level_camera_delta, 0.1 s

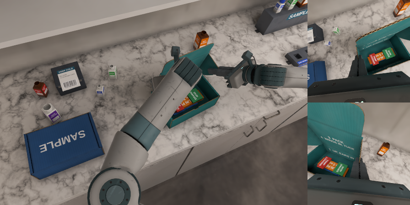R 284 720 594, -52 63 58, 72 -5 69, 2. L 67 696 472, -16 90 40, 96 5 28, 2. Base. Camera 872, 5 86 51, 100 -5 0

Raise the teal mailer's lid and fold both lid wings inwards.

R490501490498528506498 L511502503505471496498 B500500500
